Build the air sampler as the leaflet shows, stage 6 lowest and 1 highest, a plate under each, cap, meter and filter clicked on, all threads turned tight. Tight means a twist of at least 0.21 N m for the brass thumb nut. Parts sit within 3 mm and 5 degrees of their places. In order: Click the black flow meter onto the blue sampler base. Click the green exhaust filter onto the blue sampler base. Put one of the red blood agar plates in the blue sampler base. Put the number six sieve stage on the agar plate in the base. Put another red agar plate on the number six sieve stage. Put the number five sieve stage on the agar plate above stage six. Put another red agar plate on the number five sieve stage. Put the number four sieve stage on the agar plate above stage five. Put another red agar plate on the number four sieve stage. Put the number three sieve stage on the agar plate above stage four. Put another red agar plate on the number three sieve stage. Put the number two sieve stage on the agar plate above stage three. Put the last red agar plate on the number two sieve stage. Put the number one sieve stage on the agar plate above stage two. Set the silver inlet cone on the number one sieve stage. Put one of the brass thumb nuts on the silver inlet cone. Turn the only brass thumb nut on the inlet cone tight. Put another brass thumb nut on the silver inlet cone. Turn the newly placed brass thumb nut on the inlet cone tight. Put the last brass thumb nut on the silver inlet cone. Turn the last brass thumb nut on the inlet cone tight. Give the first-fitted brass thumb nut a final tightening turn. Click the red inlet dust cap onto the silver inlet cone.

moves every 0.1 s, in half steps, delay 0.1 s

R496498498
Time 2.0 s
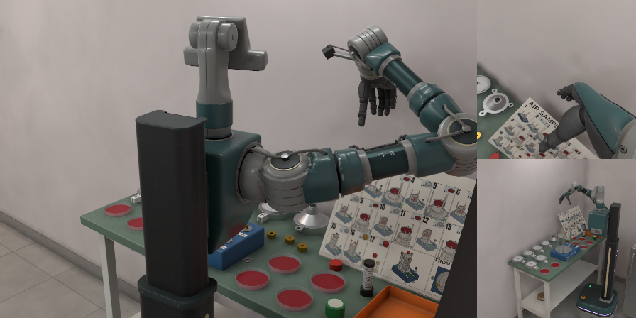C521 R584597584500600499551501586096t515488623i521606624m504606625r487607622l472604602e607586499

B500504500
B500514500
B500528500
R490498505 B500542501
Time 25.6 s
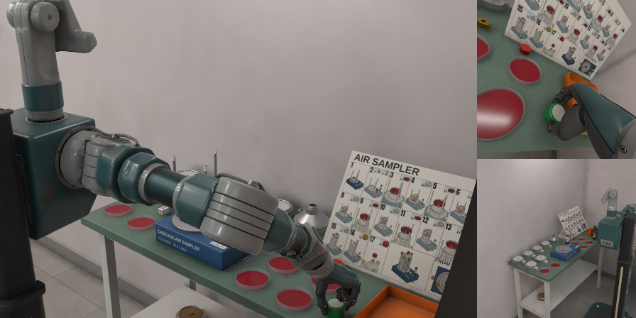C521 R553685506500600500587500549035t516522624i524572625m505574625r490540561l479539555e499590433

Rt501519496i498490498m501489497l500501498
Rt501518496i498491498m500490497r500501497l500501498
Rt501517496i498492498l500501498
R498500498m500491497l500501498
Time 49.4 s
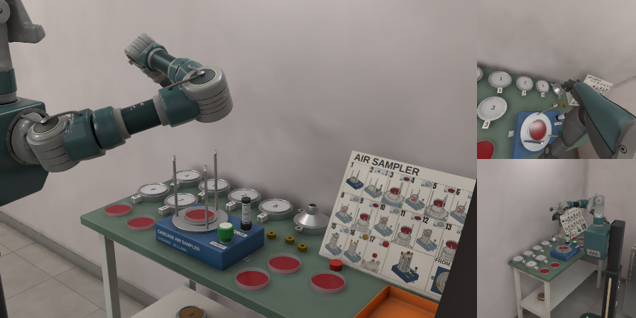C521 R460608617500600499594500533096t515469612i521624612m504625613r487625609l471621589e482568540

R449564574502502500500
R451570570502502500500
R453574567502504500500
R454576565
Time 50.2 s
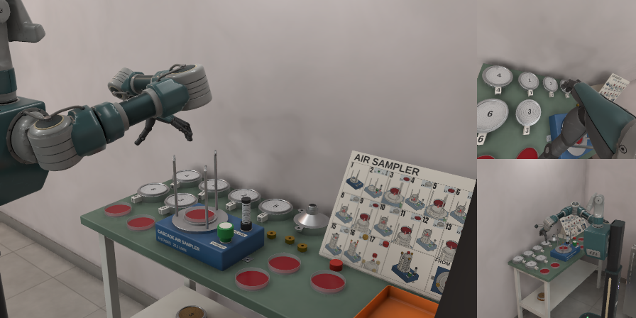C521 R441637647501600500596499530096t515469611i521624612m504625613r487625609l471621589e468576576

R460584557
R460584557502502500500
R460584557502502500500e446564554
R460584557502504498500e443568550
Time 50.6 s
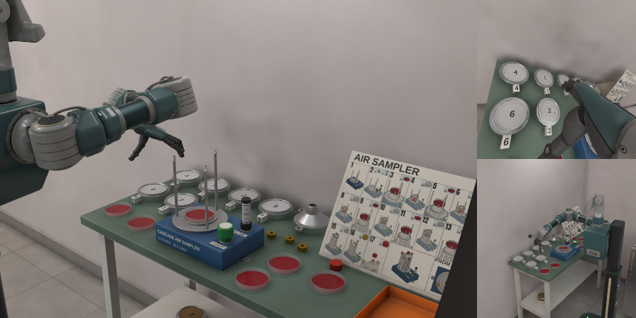C521 R433655660501600499596499528096t515469611i521624612m504625613r487625609l471621589e458586589

R462580553
R469566544502502500500
R476552534
R485528517
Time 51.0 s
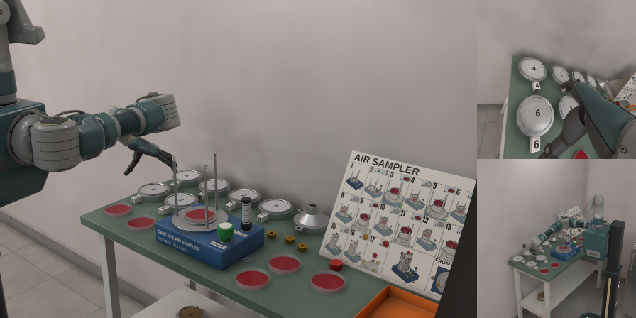C521 R427670670502600500597499526096t515469611i521624612m504625613r487625609l471621589e446599599

hold
hold
hold
hold
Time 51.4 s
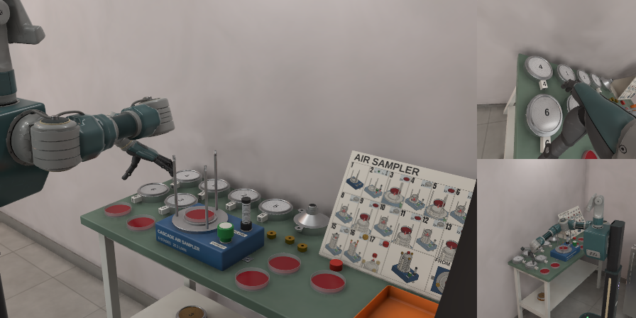C521 R424675673501600500597499526096t515469611i521624612m504625613r487625609l471621589e443601600

hold
R498520502e492526501
R498542504e488552499
R498556504e486562497
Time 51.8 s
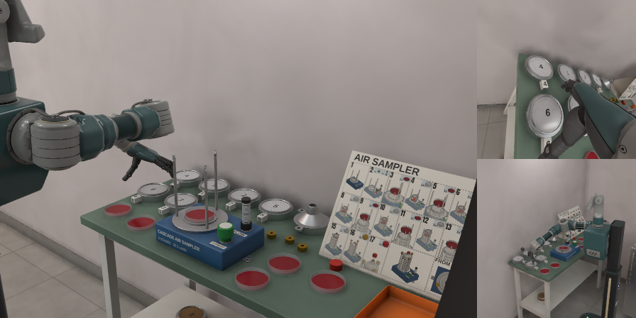C521 R424678674501600500597499525096t515469611i521624612m504625613r487625609l471621589e443603600

R498554502e488558495
R498542500e488546497
R498532498t500503502i500497503m500497503r500497502l501497503e492534495
R498516498t500505503i500495504m500495504r500495504l501495505e494524496
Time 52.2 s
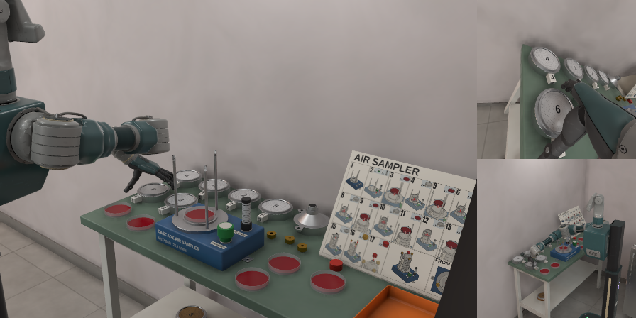C521 R424687674501600500597499525096t515469611i521624612m504625613r487625609l471621589e440614599

Ri500494504m500494504l501495505e496516498
Rt500503502i500493505m500494504r500496504l500495504e498512498
Ri500499501m500494504r500495504l500495504
Rt500501501r500495504l500495504e498512498
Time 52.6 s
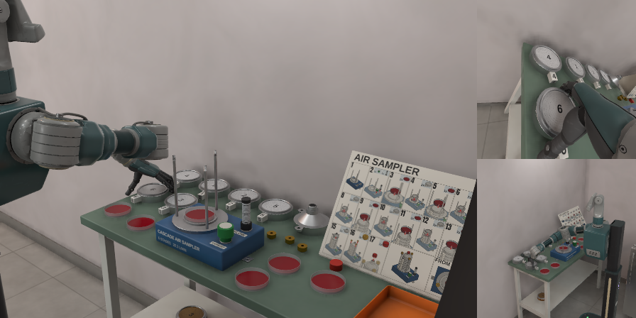C521 R424689674501600500597499526096t515473614i521619616m504619618r488620613l472615594e440618598

Rt500502502m500495504r500493504l500495504
Rt500504502m500499500r500493504l500495504
Rt500505502r500494503l500495503e498512496
Rt500505503r500494503l500495503
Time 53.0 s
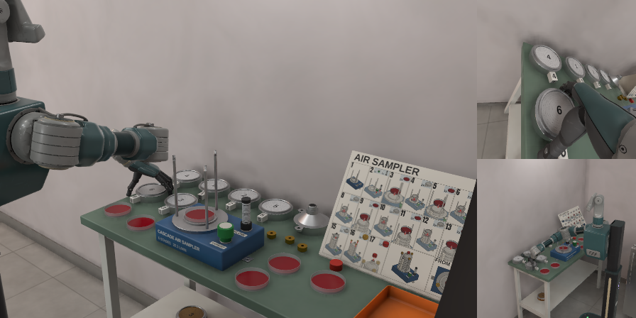C521 R424690674501600500597499526096t515477617i521619616m504615621r488612619l472608600e440619598

R500500498t500504502r500495502l500495503e496514498
Rt500503503r500499500l500498502e498508498
Rr500501499
Rt500505503l500499501
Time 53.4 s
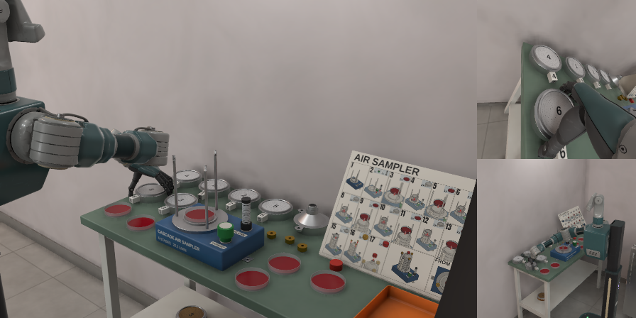C521 R424690674501600500597499526096t515482620i521619616m504615620r488608621l472603603e440622597

Rt500507503l500496502
Rt500508503r500501500l500496502
Rt500506502r500501500l500498501
Ri500496502r500501500l500509495
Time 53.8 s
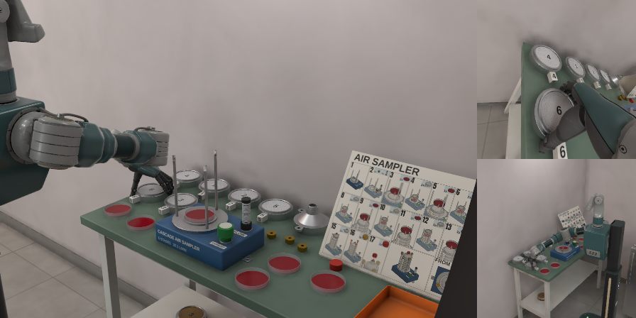C521 R424690674501600500597499526096t515488623i521619616m504615620r488610620l472599605e440622597

Rt500513503i500491504m500497501
Rt500525504i500486505m500493502r500499500
Rt501532503i500485505m500491502
Rm501491502r500498500
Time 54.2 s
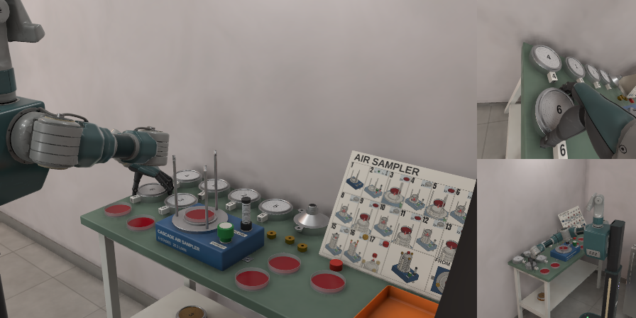C521 R424690674501600500597499526096t515494625i521615618m503615620r487610620l472607600e440622597

Rt500527502i499485505m501490502r500496501
Rr500495502
hold
R498496498
R498474498r501498500
R500448496
R507422485500498500500
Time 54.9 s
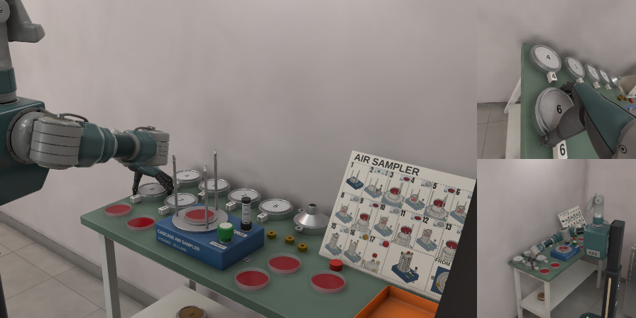C521 R424688674501600500597499526096t515496625i521615618m504614620r487610620l472607600e441621597

R516408471500496500500r500495502
R523404458500496500500
R528408448e560440472
R532414442500496500500t500526502r501498501e564434463
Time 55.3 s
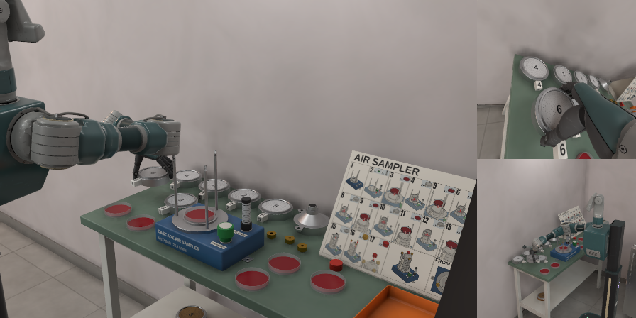C521 R427670669501600501596499528096t515496625i521615618m504614620r487610620l472607600e450612594

R534418439e561428458
R536422435498496500500e557432452
R537424431498496498500m500490502r501499500
R539430429
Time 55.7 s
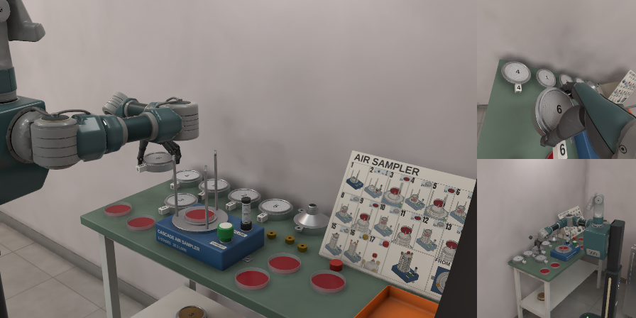C521 R435653656501600501595498530096t515496625i521615618m504614620r488610620l472607600e463597585

R539434429498496500500
R541434427r500497501e543408425
R541436425500496500500
R543434423
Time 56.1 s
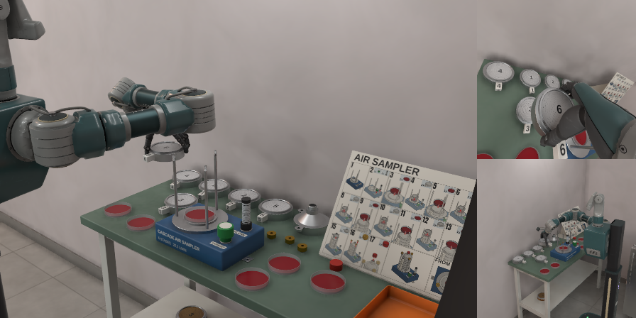C521 R444640641501600500594499533096t515496625i521615618m504614620r488611620l472607600e474585571

R543440423498496500500
R545444421498496500500
R544448419
R546452417500496500500
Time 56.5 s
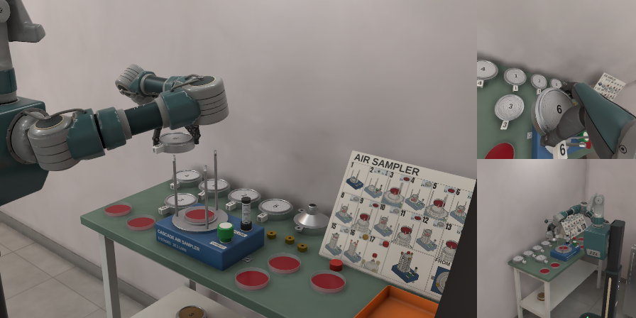C521 R453627625501600501594499535096t515496625i521615618m503614620r487610620l472607600e481577551

R546458417
R548472414498496498500t499525502
R546486419
R534510437500498500500
